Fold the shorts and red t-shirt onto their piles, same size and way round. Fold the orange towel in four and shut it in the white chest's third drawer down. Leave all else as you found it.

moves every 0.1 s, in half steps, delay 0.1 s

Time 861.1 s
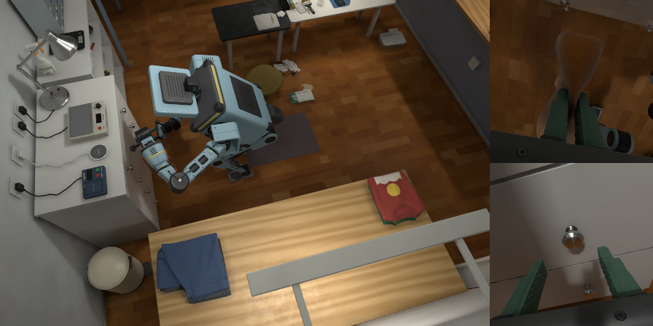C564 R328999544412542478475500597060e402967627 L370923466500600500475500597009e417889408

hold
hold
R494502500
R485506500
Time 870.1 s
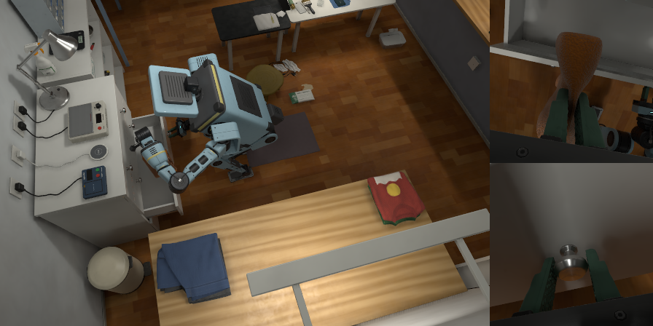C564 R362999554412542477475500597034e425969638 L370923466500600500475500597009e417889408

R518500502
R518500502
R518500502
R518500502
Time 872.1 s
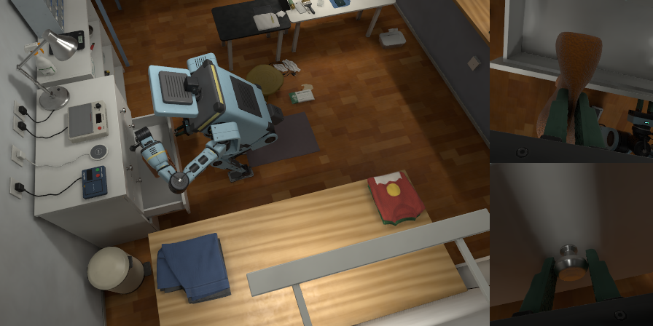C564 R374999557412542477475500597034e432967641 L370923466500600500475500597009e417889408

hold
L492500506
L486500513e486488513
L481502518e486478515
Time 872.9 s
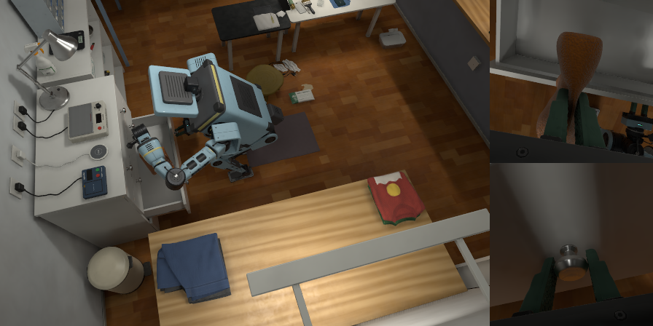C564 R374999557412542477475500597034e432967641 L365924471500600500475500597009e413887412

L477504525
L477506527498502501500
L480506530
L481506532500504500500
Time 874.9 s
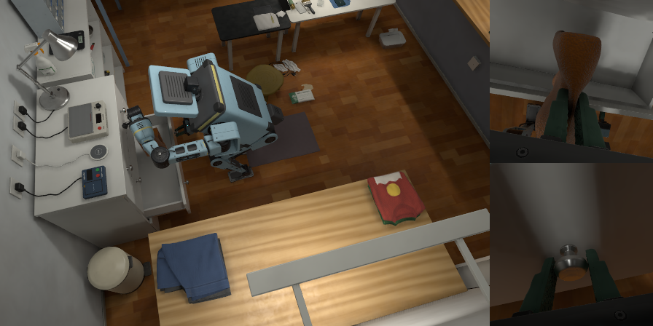C564 R374999557412542477475500597034e432967641 L347938513499600504476496597009e390892445

L490522541503502503500e490506531
L492522541503502503500
L490520541
L490520541504502501500
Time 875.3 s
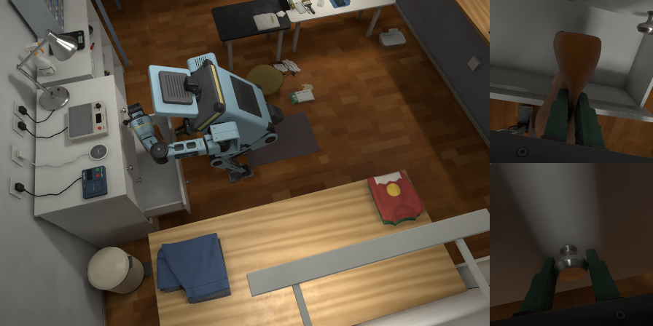C564 R374999557412542477475500597034e432967641 L345943522498600506476494597009e387894452

L490520539
L491522537504500501500
L491522535504500501500
L492520533504502501500
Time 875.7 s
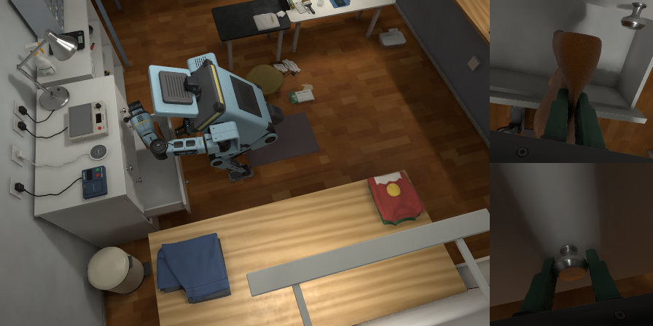C564 R374999557412542477475500597034e432967641 L343947530498600508476492597009e386897460

L494520533504502501500
L494520533506500501500
L492520531
L493518527503502503500
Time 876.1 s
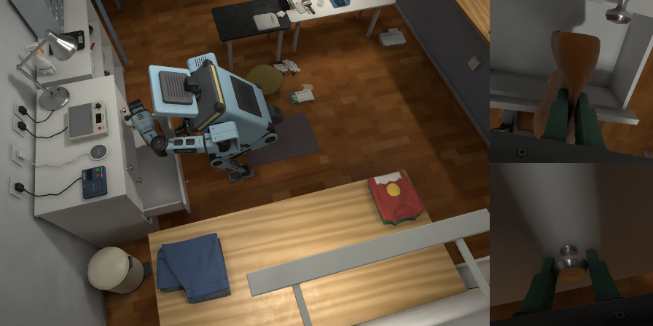C564 R374999557412542477475500597034e432967641 L341952537498599510476490596009e385900466

L494518525505502503500
L494516525
L495514521504500501500
L495514521504500501500
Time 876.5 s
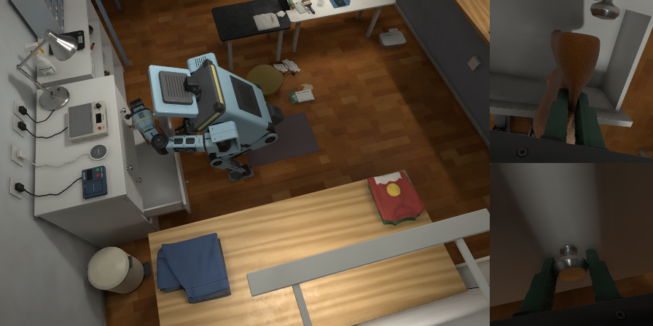C564 R374999557412542477475500597034e432967641 L340956542497599512476488596009e385903471

L496512517
L497506512
hold
hold
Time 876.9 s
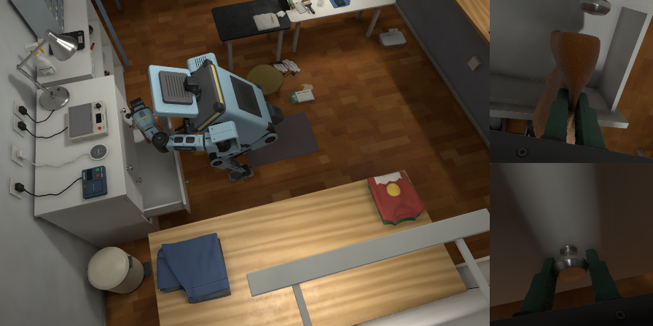C564 R374999557412542477475500597034e432967641 L339958545497599513476487596009e385904475

hold
hold
hold
hold
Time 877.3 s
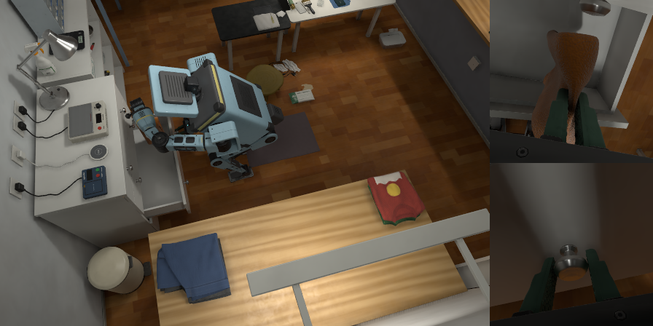C564 R374999557412542477475500597034e432967641 L339958545497599513476487596009e385904475

L500500500
hold
hold
hold
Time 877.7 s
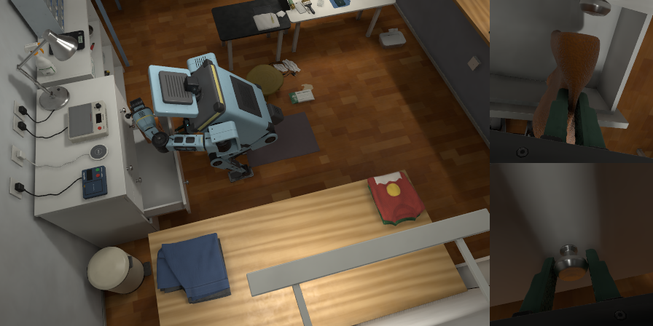C564 R374999557412542477475500597034e432967641 L339958545497599513476487596009e385904475

hold
hold
hold
hold
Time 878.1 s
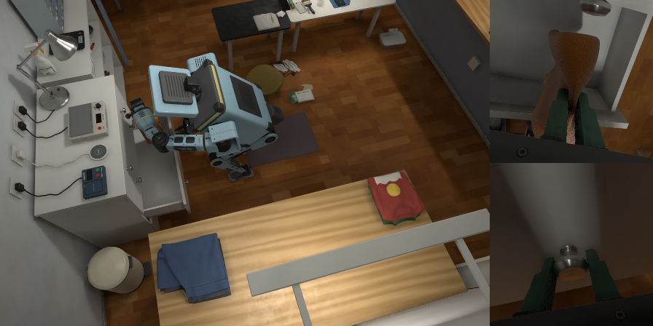C564 R374999557412542477475500597034e432967641 L339958545497599513476487596009e385904475

hold
hold
hold
hold
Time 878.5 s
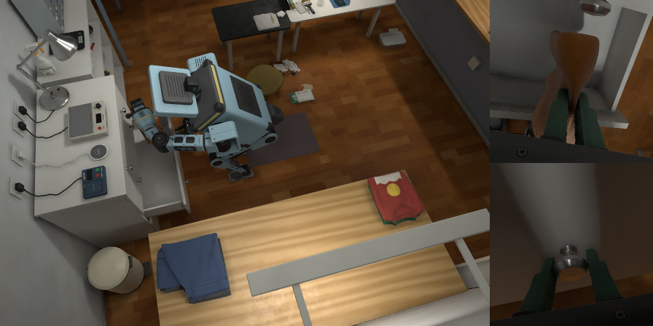C564 R374999557412542477475500597034e432967641 L339958545497599513476487596009e385904475

hold
hold
hold
hold
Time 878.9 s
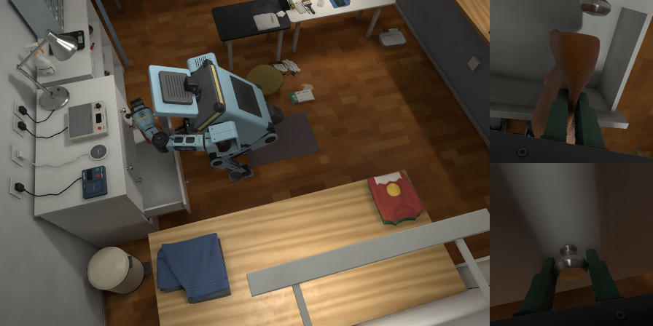C564 R374999557412542477475500597034e432967641 L339958545497599513476487596009e385904475

hold
L500504500
L500510500
L500514500
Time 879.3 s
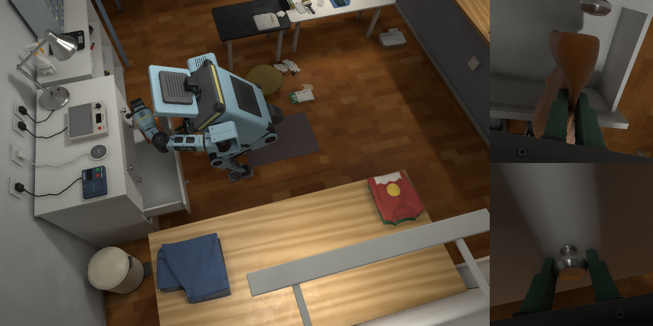C564 R374999557412542477475500597034e432967641 L339959545497599513476487596009e385904475

L500516500
L500516498
L500516498504500501500
L501516496
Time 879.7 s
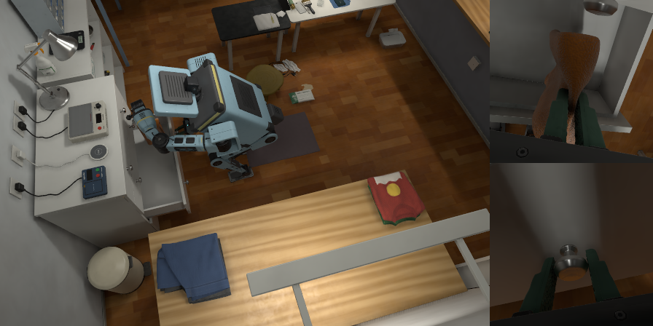C564 R374999557412542477475500597034e432967641 L339962545497599513476487596009e385906475

L501516496
L501516496
L501518496
L501516494
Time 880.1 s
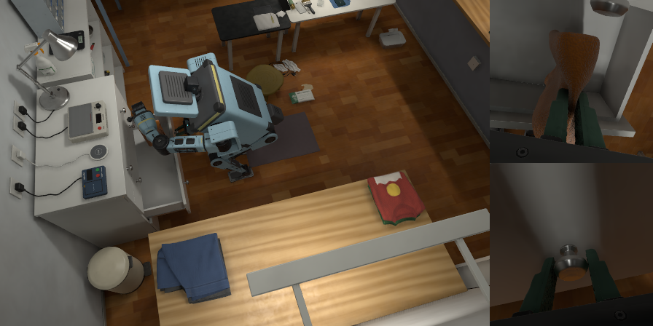C564 R374999557412542477475500597034e432967641 L339966544496599514476486596009e385909473

L501514494
L501514494
L502514492
L503514488504500501500
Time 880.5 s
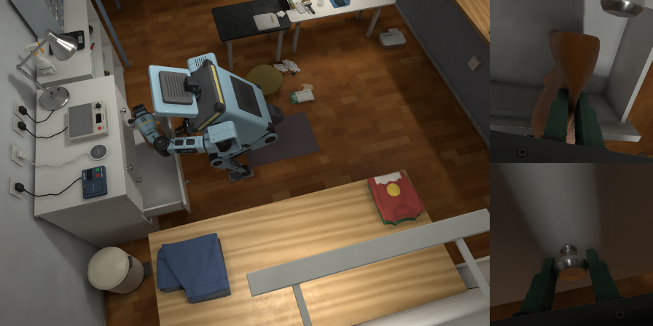C564 R374999557412542477475500597034e432967641 L339969543496599514476486596009e386911472

L505512487
L506512485
L505510481504502501500
L505510479
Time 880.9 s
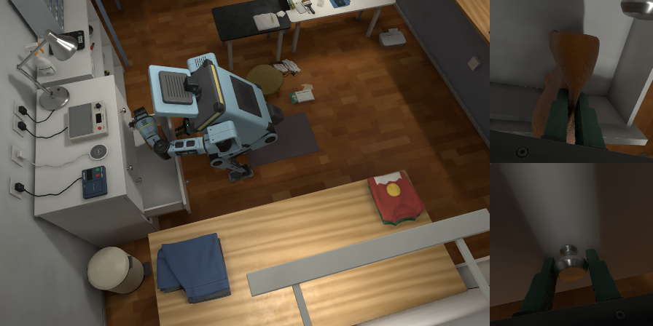C564 R374999557412542477475500597034e432967641 L340972540496599515476485596009e386913468

L506510477
L506512477502500500500e503502474
L506512477504500501500
L505510479
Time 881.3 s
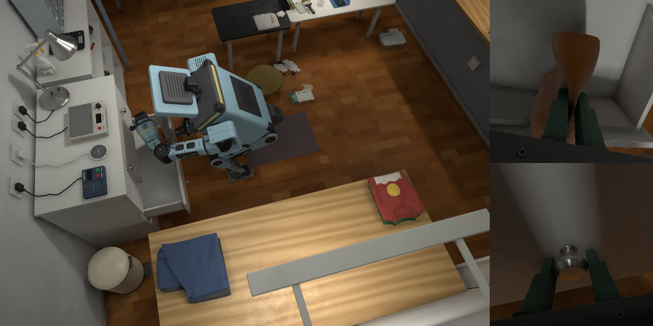C564 R374999557412542477475500597034e432967641 L342975535496599516476483596009e387914463

L507510479504500499500
L505512479504500501500
L505512479506500501500
L505510479506500501500
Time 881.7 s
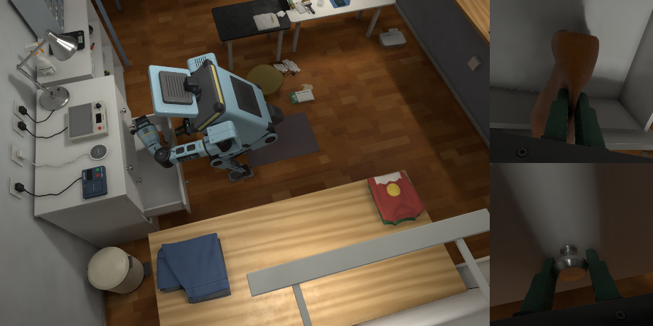C564 R374999557412542477475500597034e432967641 L343977530495598518476481595009e388916457

L505510479506500501500
L506512477
L506512477504500501500
L505510479506502501500
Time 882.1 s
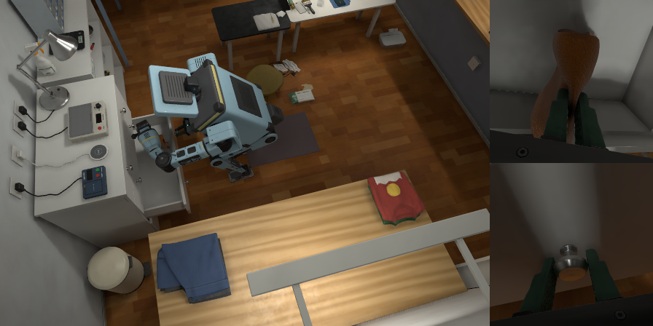C564 R374999557412542477475500597034e432967641 L344980525495598521476479595009e390918451

L505510479506502501500
L507512479506500501500
L506512477
L505510479504500501500e510502476
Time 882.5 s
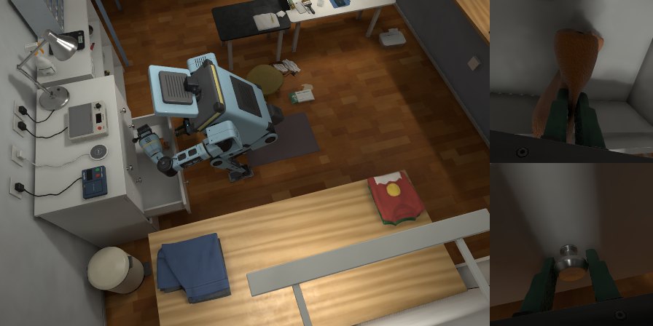C564 R374999557412542477475500597034e432967641 L345982520494597524476475594009e393920445

L505510479506500501500e508500477
L505512481506500501500e512506478
L505512479506500501500
L507512481506500501500
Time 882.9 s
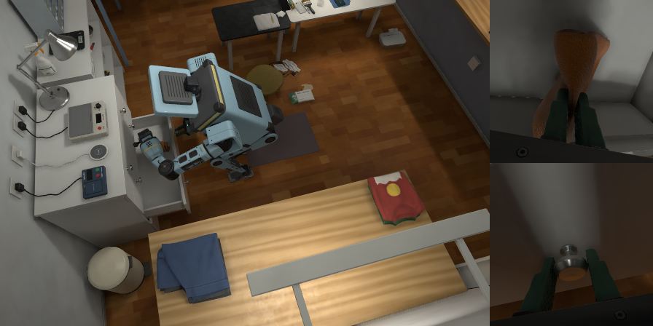C564 R374999557412542477475500597034e432967641 L346985516493596526476473593009e395921440

L505514481506500501500
L504514483506500501500
L504514484506500501500
L504514484508500502500
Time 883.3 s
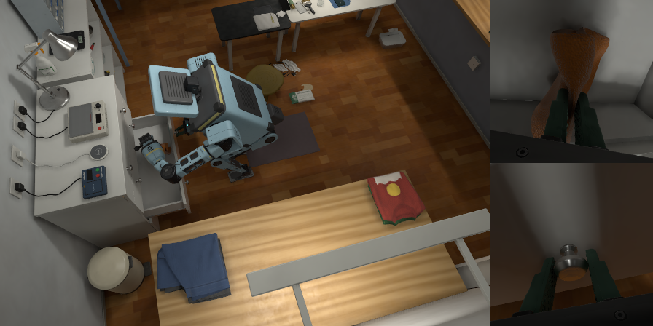C564 R374999557412542477475500597034e432967641 L347988512493595529476470592009e398923436

L504514483508500502500
L504512484508500502500
L503514486506500501500
L505514487506500501500
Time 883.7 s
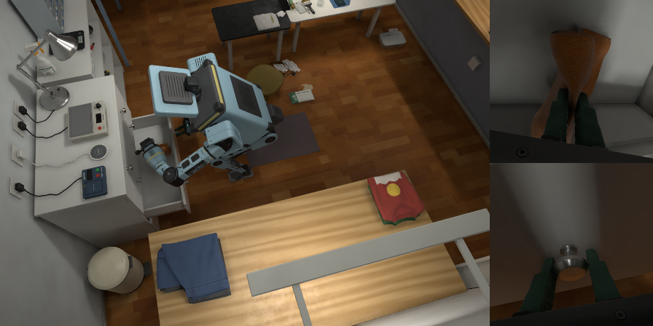C564 R374999557412542477475500597034e432967641 L348991508491594533477466591009e402926432

L503514486506500501500
L503512486506500501500
L505514487506500501500
L505512487506502501500
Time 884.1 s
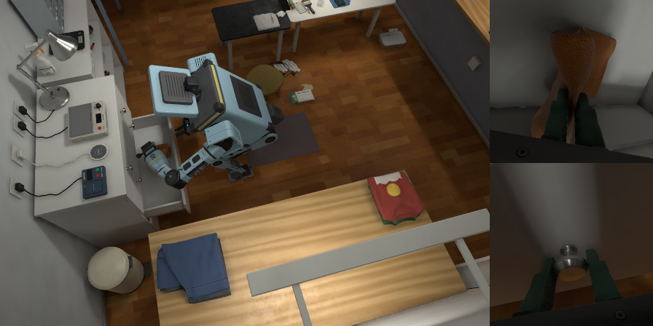C564 R374999557412542477475500597034e432967641 L349994505491593536477463590009e404928429

L503512488506500501500
L502512490506500501500
L502512490506500501500
L503512488506500501500
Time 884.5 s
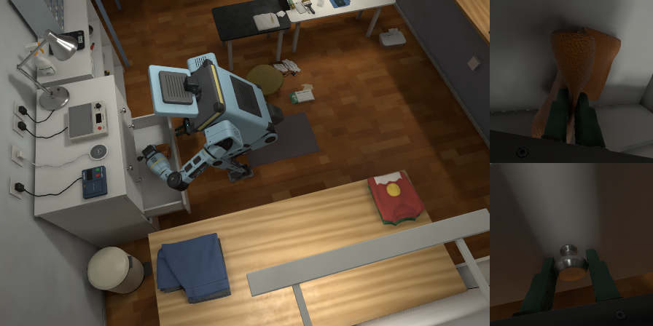C564 R374999557412542477475500597034e432967641 L350997503490591539477460589009e407930427

L502510490506500501500
L502510492
L502510492504500501500
L502510492504500501500
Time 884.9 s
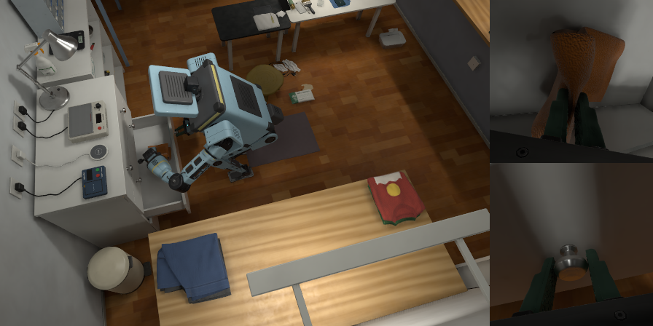C564 R374999557412542477475500597034e432967641 L350999501490590541478457588009e409931425

L502508492504500501500
hold
hold
hold
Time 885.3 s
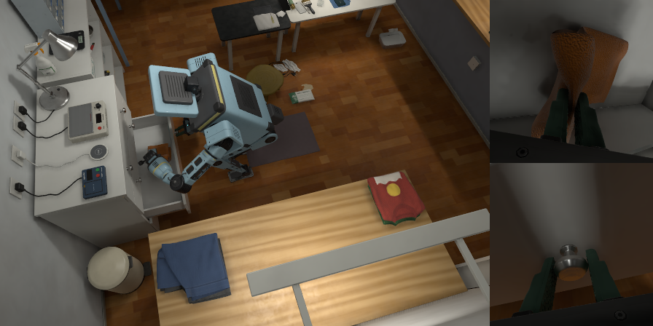C564 R374999557412542477475500597034e432967641 L351999499489590543478456587009e411932424

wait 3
L500500500
L500502498504500501500
L501504496
L501506494504500501500
L501506494504500501500
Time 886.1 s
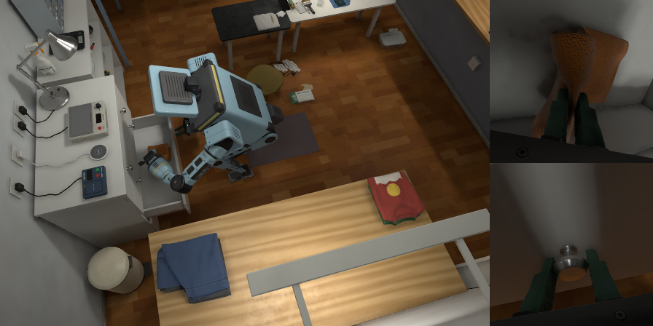C564 R374999557412542477475500597034e432967641 L351999499489589544478455587009e411933424

L501506494506500501500
L501506494506500501500e504500493
L502508492
L502506492504500501500
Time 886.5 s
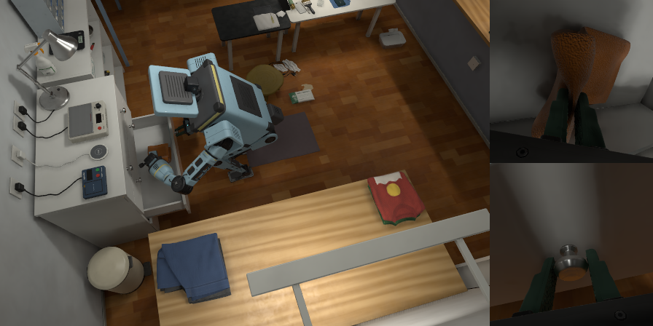C564 R374999557412542477475500597034e432967641 L351999498489588546478453585009e413933423

L501506494506500501500
L501506494506500501500
L502508492506500501500
L504508493506500501500
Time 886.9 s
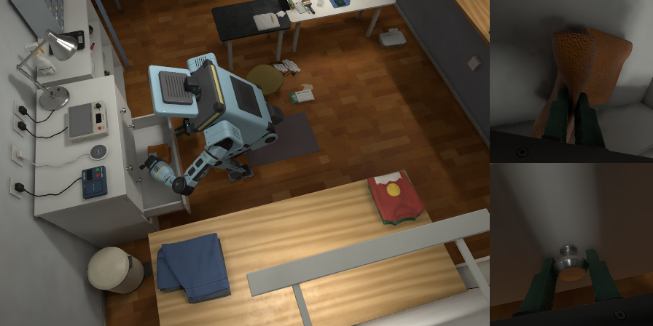C564 R374999557412542477475500597034e432967641 L351999496488587548478450584009e414934422

L504508493
L501506494506500501500
L501506494
L502508492506500501500
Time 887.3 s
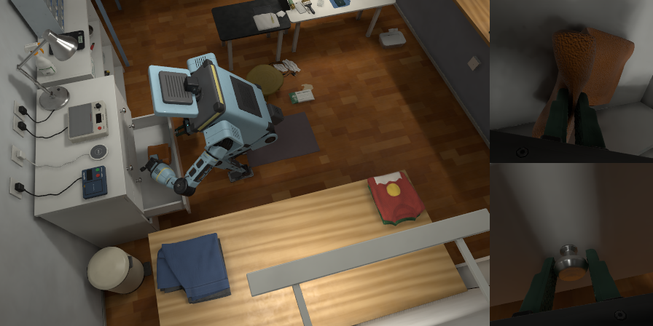C564 R374999557412542477475500597034e432967641 L352999494487585551479448582009e416935421

L502508492
L502508492506500501500
L501506494
L501508494506500501500
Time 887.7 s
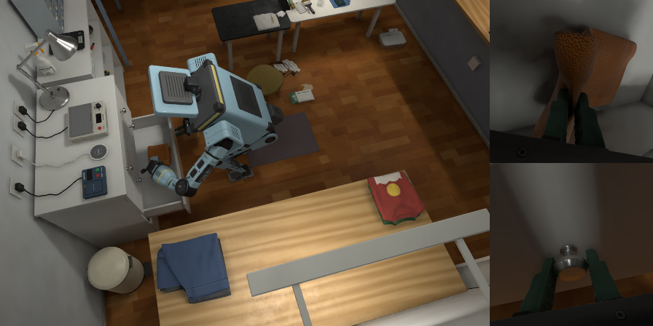C564 R374999557412542477475500597034e432967641 L352999493487584553479445581009e418937420

L503508495
L504508493504500501500
L502506492506500501500
L501506494506500501500
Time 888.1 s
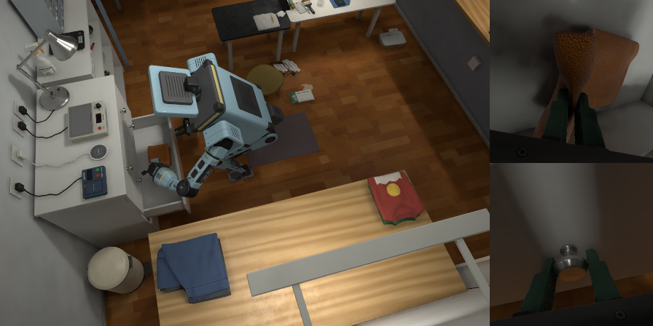C564 R374999557412542477475500597034e432967641 L353999491486582555480443580009e419938419

L501508494506500501500
L501508494
L502508492506500501500
L502506492
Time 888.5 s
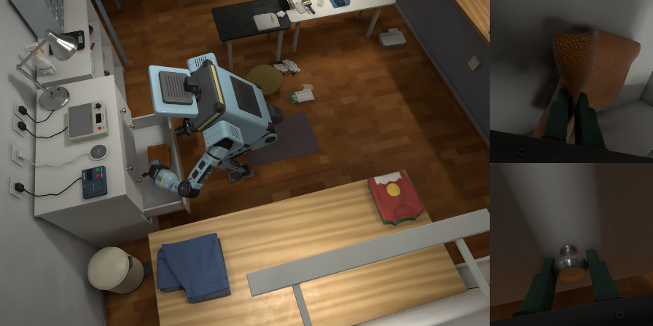C564 R374999557412542477475500597034e432967641 L353999490486580558480441578009e421939419

L504508493506500501500
L501506494
L502508492506500501500
L501506494
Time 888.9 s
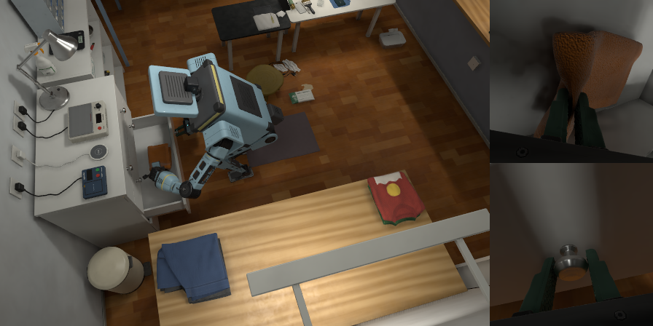C564 R374999557412542477475500597034e432967642 L353999488485579560481438576009e423941418

L503508495506500501500
L501506494
L502508492506500501500
L501506494
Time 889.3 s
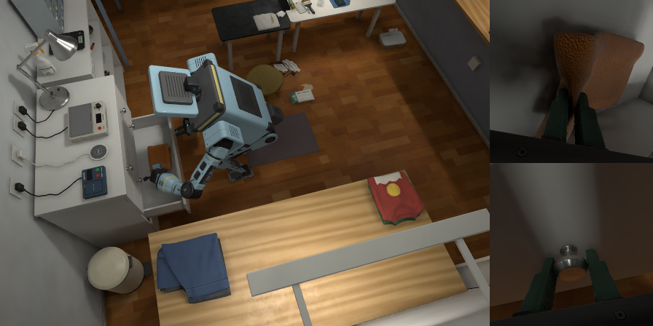C564 R374999557412542477475500597034e432967641 L354999487485577562481436574009e424942418

L503508495506500501500
L501508494
L502508492506500501500
L501506494
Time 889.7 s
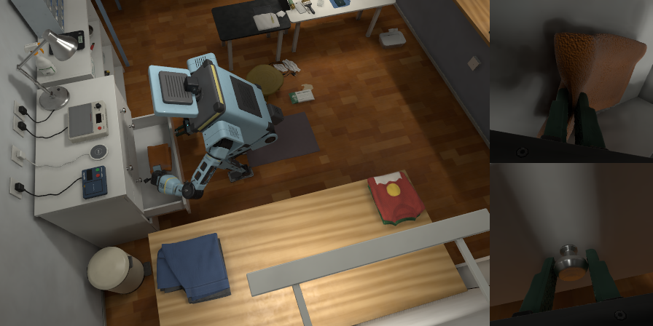C564 R374999557412542477475500597034e432967642 L354999485484575564482434573009e426944418

L501508494504500501500
L501508496504500501500
L503508497504500501500
L503508495504500501500
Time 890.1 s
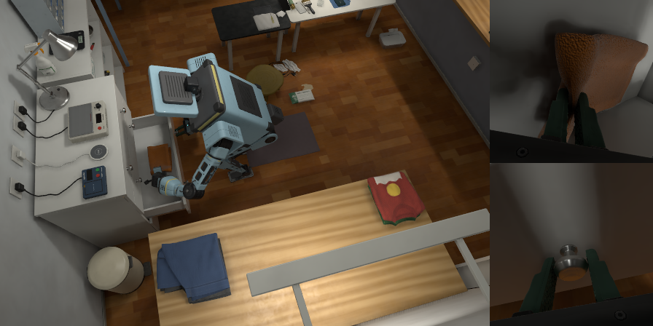C564 R374999557412542477475500597034e432967641 L354999484484573566482432571009e427945419

L501508494504500501500
L501508494504500501500
L501508496504500501500
L501508496504500501500
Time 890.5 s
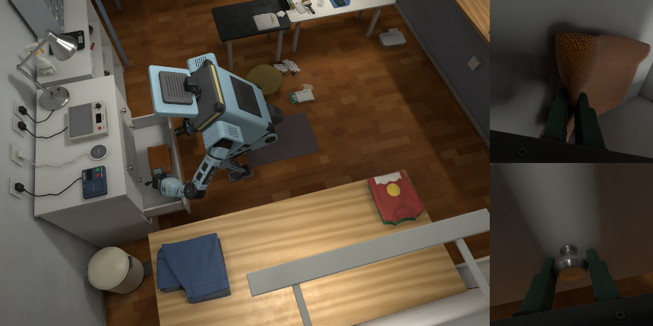C564 R374999557412542477475500597034e432967641 L355999483483572567482431570009e428947419

L501506496504500501500
L501506496504500501500
hold
L502502500
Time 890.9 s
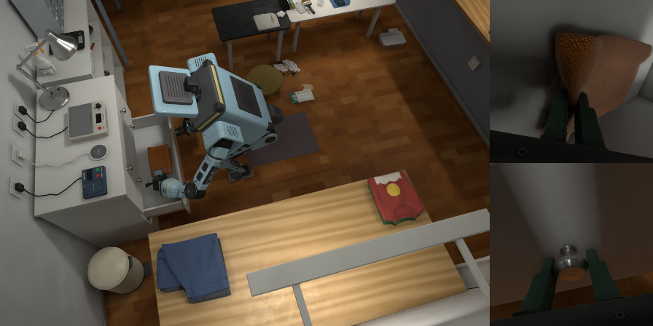C564 R374999557412542477475500597034e432967641 L355999482483571569482429568009e429948420

hold
hold
hold
L500500500500500500510
L500500500500500500509
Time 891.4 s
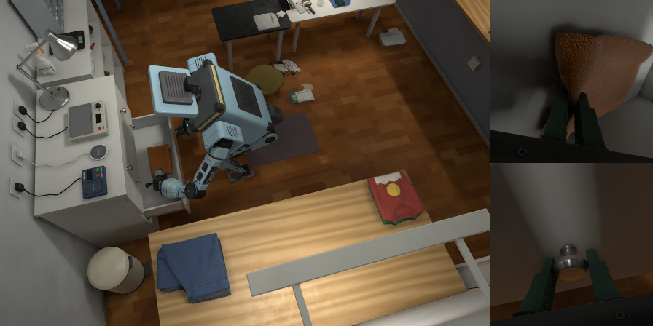C564 R374999557412542477475500597034e432967641 L355999482483571569482429569014e429948420

L500498500
hold
hold
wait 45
L500500498500500500508
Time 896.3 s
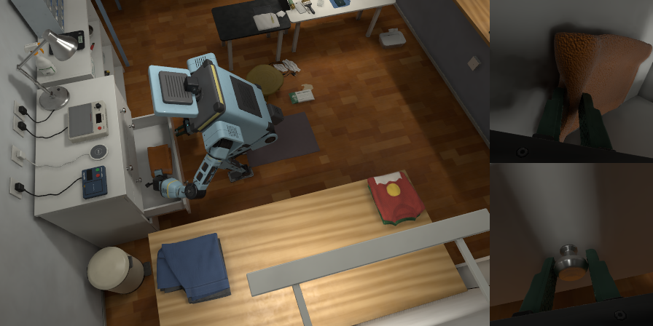C564 R374999557412542477475500597034e432967642 L355999482483571569482429568018e429948420

hold
L501500496
L501500496
L502500492
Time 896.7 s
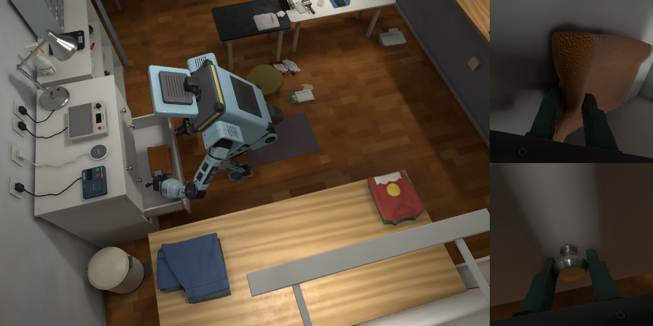C564 R374999557412542477475500597034e432967642 L355999482483571569482429569026e429948420

L503500488
L504498484
L504498483
L505498479e505490489
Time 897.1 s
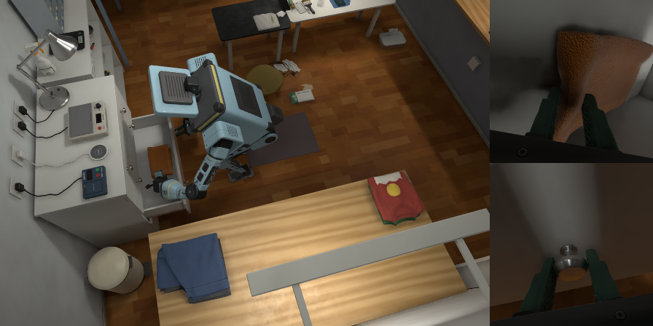C564 R374999557412542477475500597034e432967642 L356999479483571569482429568026e430948419

L506498477
L504496476
L505498479
L505494479
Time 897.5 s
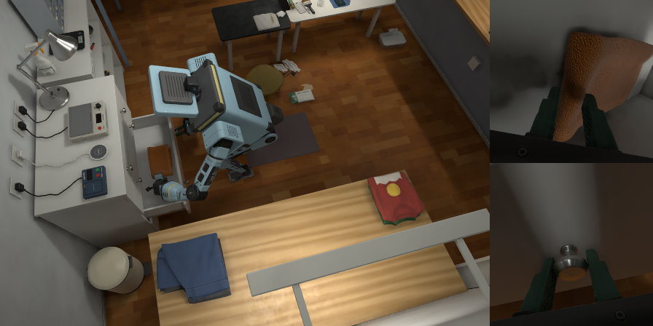C564 R374999557412542477475500597034e432967642 L357999474483571569483429568026e432946417

L505486481
L503484486
hold
hold
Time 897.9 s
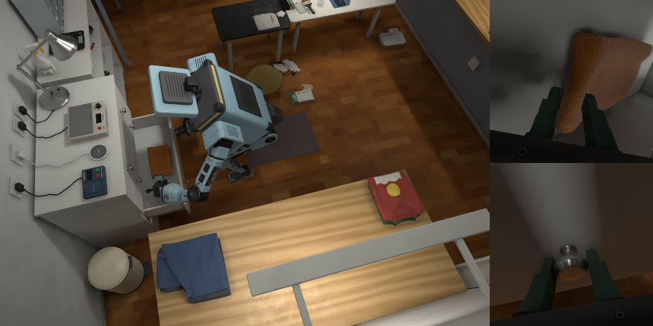C564 R374999557412542477475500597034e432967642 L358999471483571569482429569026e433945414

hold
L500488498498500500500
L501474496494500499503
L501464494492500500500
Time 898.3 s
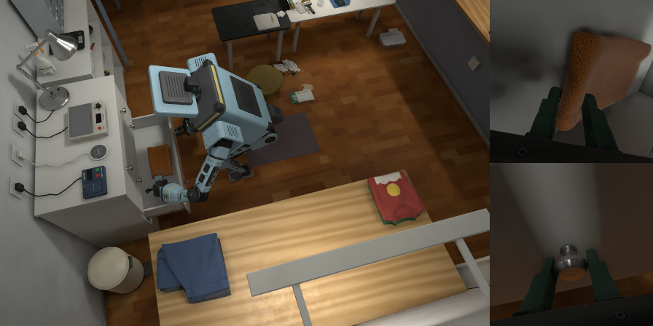C564 R374999557412542477475500597034e432967642 L358999470483572568482430569027e434944414

L501460494490500499500
L501456494488500497500
L501452494488500497503
L503450497486500497500e493458480
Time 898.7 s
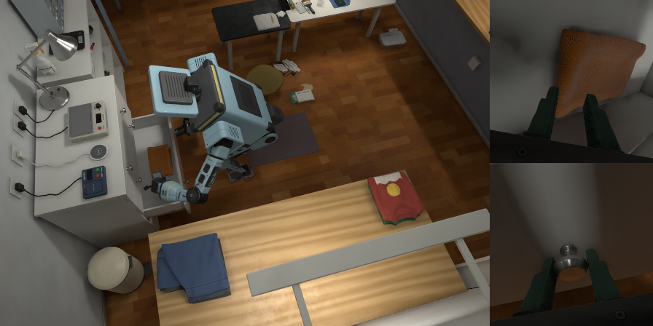C564 R374999557412542477475500597034e432967642 L358999469484577562481436575032e434938409

L503448497484500496500
L503442497484500496500
L507442496485500494504
L507440498484500496500
